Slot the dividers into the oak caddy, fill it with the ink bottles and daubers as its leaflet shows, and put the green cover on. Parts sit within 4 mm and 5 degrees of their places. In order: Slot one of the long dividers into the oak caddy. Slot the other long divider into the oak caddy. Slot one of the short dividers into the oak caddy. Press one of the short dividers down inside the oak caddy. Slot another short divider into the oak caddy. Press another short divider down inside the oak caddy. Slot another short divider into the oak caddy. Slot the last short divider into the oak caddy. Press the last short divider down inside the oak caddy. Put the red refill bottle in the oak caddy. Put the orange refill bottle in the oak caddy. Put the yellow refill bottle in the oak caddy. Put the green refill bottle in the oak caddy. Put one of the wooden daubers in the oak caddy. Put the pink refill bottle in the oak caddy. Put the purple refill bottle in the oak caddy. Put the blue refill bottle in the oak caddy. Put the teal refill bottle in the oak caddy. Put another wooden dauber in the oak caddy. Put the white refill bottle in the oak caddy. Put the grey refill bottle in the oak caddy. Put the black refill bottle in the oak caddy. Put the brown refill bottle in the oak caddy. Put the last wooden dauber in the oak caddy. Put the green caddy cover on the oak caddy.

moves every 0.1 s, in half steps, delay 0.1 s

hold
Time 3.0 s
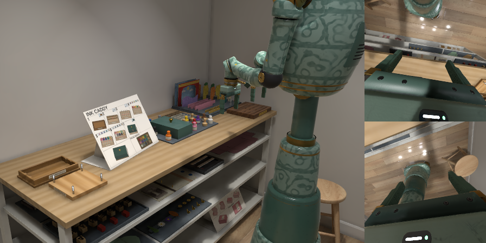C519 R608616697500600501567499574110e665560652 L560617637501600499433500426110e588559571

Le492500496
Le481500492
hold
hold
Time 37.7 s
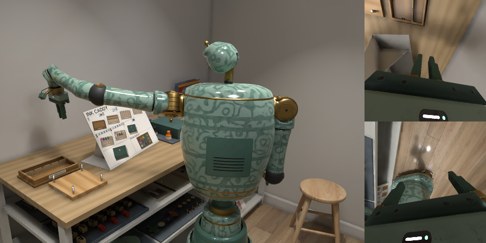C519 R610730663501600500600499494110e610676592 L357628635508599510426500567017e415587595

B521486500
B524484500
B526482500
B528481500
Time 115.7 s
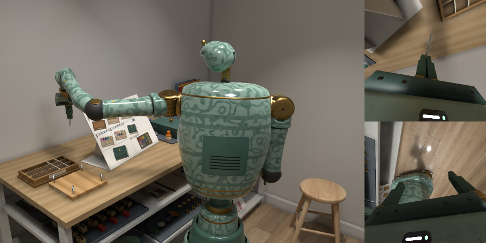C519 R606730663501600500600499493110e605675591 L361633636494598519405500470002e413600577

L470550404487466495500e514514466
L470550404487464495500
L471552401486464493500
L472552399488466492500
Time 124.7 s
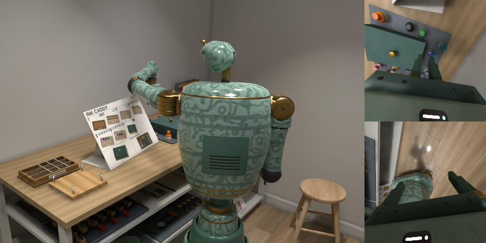C519 R606730663501600500600499493110e605675591 L459641735498600498419500558017e443594666

L563562499503510497500
L548556499503506497500
L527550497
L514542498501502497500
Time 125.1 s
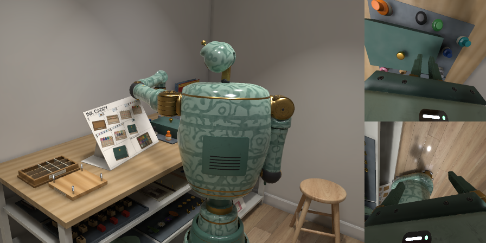C519 R606730663501600500600499493110e605676591 L469654735500600499422500562017e445601668

L506532498
L502522499
hold
L502502499
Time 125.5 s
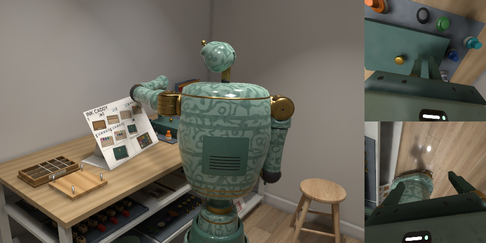C519 R606730663501600500600499493110e605676591 L470659735501600500422501563017e445603667

hold
hold
hold
B502499500
B504497500
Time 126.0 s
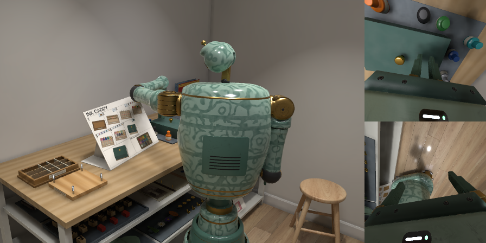C519 R606730663501600500600499493110e605676591 L470659735501600500422501563017e445603667

B508494500
B511492500
B514490501
B517488501
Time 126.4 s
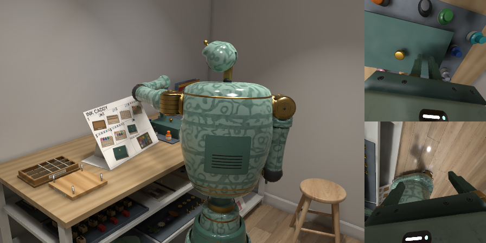C519 R609730667501600500600499493110e608676594 L473659739501600500422501563017e448603670

B520486501
B522485500
B524483500
B525482501
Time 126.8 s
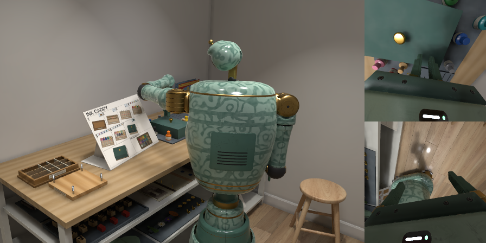C519 R617730676501600500600499493110e616676604 L481659749501600500422501563017e456603681

B527481501
B528480501
B528480501
B528480501
